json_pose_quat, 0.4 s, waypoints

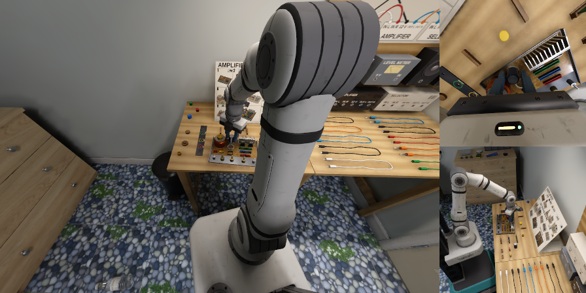R 454 -40 41, 0 0 -100, -77 -64 0, 34. Base. Head -14 50. Camera -2 132 552, 62 -15 -77, -24 -97 0
{"arm": {"position": [0.454, -0.040, 0.041], "rotation": [0.000, -0.906, 0.423, 0.002], "gripper": 0.034}, "base": [0.000, 0.000, 0.000], "head": [-0.243, 0.874]}

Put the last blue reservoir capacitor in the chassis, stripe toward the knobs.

{"arm": {"position": [0.454, -0.040, 0.066], "rotation": [-0.002, -0.904, 0.426, 0.002]}, "head": [-0.235, 0.874]}
